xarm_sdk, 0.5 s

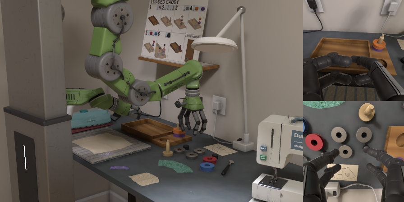R 473 -239 103, 0 0 -100, 14 99 0, 56, tips 19 -36 146, 18 36 146, -18 36 147, -18 -36 146. L 428 39 129, 89 -8 -44, -9 -100 0, 0, tips 0 0 147, 18 -11 108, -18 -11 108, -18 11 108. Base. Camera -906 -1354 665, 69 68 -24, 70 -71 0
right.set_servo_cartesian([473.3, -239.1, 103.4, -179.8, 0.1, 171.8])
right.set_gripper_position(378)
right.move_thumb(18.8, -35.9, 146.1)
right.move_index(18.4, 36.1, 146.1)
right.move_middle(-18.4, 36.4, 146.7)
right.move_ring(-18.4, -36.1, 146.1)
left.set_servo_cartesian([428.0, 39.0, 129.3, -179.6, -63.9, -5.3])
left.set_gripper_position(0)
left.move_thumb(-0.1, 0.0, 146.9)
left.move_index(18.4, -11.2, 108.0)
left.move_middle(-18.4, -11.3, 108.2)
left.move_ring(-18.4, 11.3, 108.4)
base.move(0.0, 0.0, 0.0)

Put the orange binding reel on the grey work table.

right.set_servo_cartesian([534.4, -138.5, 131.6, -180.2, 0.2, 171.9])
right.set_gripper_position(380)
right.move_thumb(18.9, -36.0, 146.1)
right.move_index(18.4, 36.4, 146.2)
right.move_middle(-18.4, 36.3, 146.8)
right.move_ring(-18.4, -36.4, 146.2)
left.set_servo_cartesian([428.1, 39.3, 128.9, -179.6, -63.9, -5.3])
left.move_thumb(-0.2, 1.0, 147.1)
left.move_index(18.4, -11.1, 107.9)
left.move_middle(-18.4, -11.5, 108.5)
left.move_ring(-18.4, 11.6, 108.5)
base.move(-0.1, -0.1, 0.0)
